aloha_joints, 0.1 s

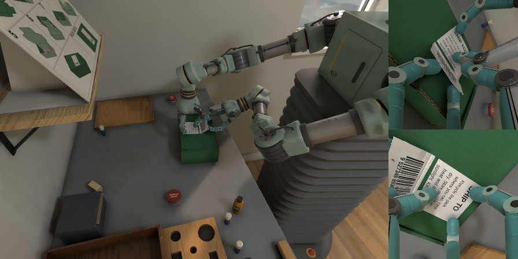R joints 63 14 -60 69 99 -123 81, 586 -98 90, 1 1 -100, 99 12 1, 48, tips 0 -32 147, 29 16 147, -27 15 146. L joints 52 -7 -96 92 40 -134 -33, 505 -110 99, 88 11 -47, 47 6 88, 31, tips 0 20 146, 24 -12 145, -21 -12 146. Torso joints 445. Base. Camera 589 594 696, -3 -74 -67, -100 3 2
[0.907, -0.117, -1.672, 1.604, 0.705, -2.331, -0.573, 0.22, 0.000, 0.020, 0.146, 0.024, -0.012, 0.145, -0.021, -0.012, 0.146, 1.092, 0.237, -1.042, 1.204, 1.721, -2.145, 1.412, 0.34, 0.000, -0.032, 0.147, 0.029, 0.016, 0.147, -0.027, 0.015, 0.146, 0.445, 0.000, 0.000, 0.000]

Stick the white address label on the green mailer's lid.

[0.905, -0.119, -1.670, 1.602, 0.707, -2.334, -0.574, 0.20, 0.000, 0.021, 0.147, 0.020, -0.011, 0.146, -0.019, -0.010, 0.147, 1.085, 0.232, -1.041, 1.182, 1.710, -2.137, 1.393, 0.37, 0.000, -0.033, 0.147, 0.029, 0.019, 0.148, -0.029, 0.020, 0.148, 0.445, 0.000, 0.000, 0.000]
